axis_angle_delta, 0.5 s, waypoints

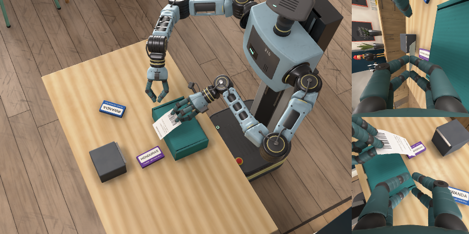R 566 -51 160, 27 55 -79, 89 -45 0, 3, tips 19 -8 131, 19 11 131, -19 10 131, -19 -10 131. L 538 70 175, 89 -2 -46, -46 -1 -89, 0, tips 18 4 131, 19 -8 131, -19 -8 131, -19 4 130. Base. Camera 947 764 1567, -25 -43 -87, -89 45 4

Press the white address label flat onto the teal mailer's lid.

right position: -0.1 4.3 -0.6; rotation: -0.39 -0.92 -0.10 0.1; gripper: 0.3; thumb: 0.0 -0.1 0.0; index: 0.0 -0.1 0.0; middle: 0.0 -0.1 0.0; ring: 0.0 0.1 0.0
left position: -5.8 -1.2 -1.4; rotation: 0.17 0.99 -0.01 4.3; thumb: 0.0 -0.9 -0.5; index: 0.0 1.6 -0.8; middle: 0.0 1.4 -0.7; ring: 0.0 -1.3 -0.7
base: 0.0 0.0 0.0
